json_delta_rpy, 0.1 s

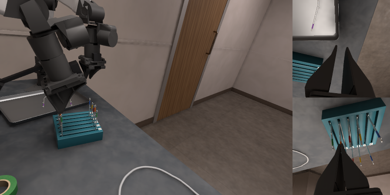R 318 -45 960, 31 22 -93, -58 81 0, 1. L 292 227 966, 7 -3 -100, 73 69 3, 16. Camera 536 -435 1231, 2 91 -42, 98 7 20

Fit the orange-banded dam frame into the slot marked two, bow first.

{"right": {"position": {"x": -0.1, "y": 0.0, "z": -2.4}, "grip": 0.00}, "left": {"grip": 0.20}}
